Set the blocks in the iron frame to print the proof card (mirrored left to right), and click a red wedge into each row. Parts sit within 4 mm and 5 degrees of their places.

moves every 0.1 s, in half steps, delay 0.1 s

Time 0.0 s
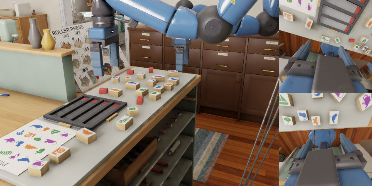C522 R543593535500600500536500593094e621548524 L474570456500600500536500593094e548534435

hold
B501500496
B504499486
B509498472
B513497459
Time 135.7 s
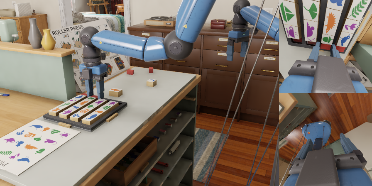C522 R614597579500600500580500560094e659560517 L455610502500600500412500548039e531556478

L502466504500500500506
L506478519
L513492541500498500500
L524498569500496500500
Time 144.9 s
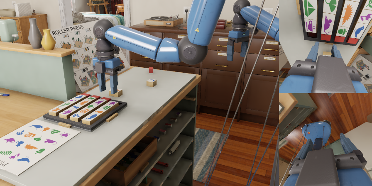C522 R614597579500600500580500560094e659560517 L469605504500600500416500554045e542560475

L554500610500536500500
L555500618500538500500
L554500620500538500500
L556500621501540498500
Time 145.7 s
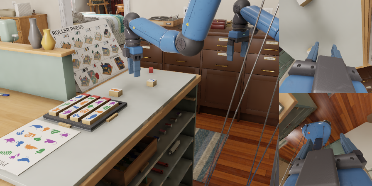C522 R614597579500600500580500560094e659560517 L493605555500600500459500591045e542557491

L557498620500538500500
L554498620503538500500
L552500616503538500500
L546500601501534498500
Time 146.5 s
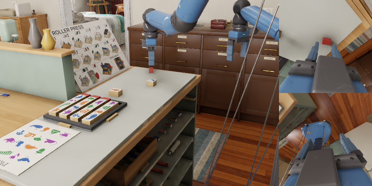C522 R614597579500600500580500560094e659560517 L513605596500600500504500600045e541542521

L499504502
hold
hold
hold
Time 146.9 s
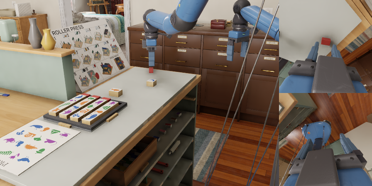C522 R614597579500600500580500560094e659560517 L513606596500600500505500600045e541541522

L500516500
L500530500500498500500
L500530500
L500526500500500500479
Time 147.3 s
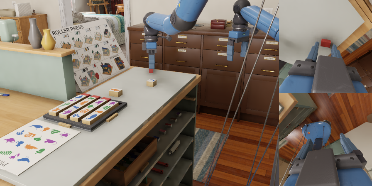C522 R614597579500600500580500560094e659560517 L513610597500600500504500600045e541541523

hold
L500504500
hold
hold
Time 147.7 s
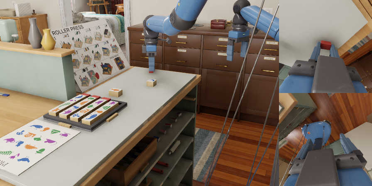C522 R614597579500600500580500560094e659560517 L513613597500600500504500600033e541540523

hold
L500498497
L497488493500498500500
L493478483500494500500
L485466455500486500500
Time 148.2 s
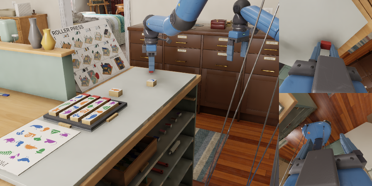C522 R614597579500600500580500560094e659560517 L513612596500600500503500600033e541541522

L475458425500478500500
L466466400500470500500
L460478380498464499500
L458490374498462499500
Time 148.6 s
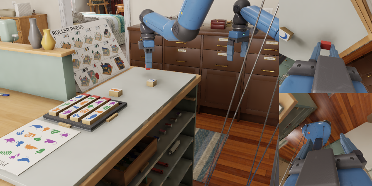C522 R614597579500600500580500560094e659560517 L507604581500600501488499599033e542550509

L458498374498460499500
L458502374498460499500
L456502373497460500500
L456500373499462502500
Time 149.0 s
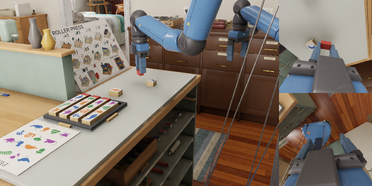C522 R614597579500600500580500560094e659560517 L498603554501600501459500591033e545558490

L457500371499462502500
L457502371497460500500
L456502373498460499500
L456500375500462500500
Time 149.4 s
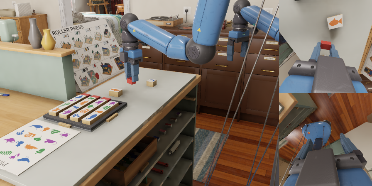C522 R614597579500600500580500560094e659560517 L489603526500600501434500575033e550561477

L458502379497462500500
L464508393497466500500
L471514413497474500500
L482516446497484500500
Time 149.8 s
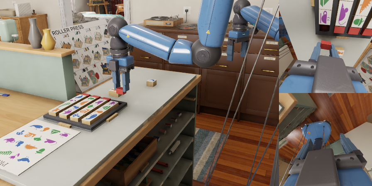C522 R614597579500600500580500560094e659560517 L480604500501600501416500555033e552562471

L491516474499492502500
L497512490
L500508497
hold
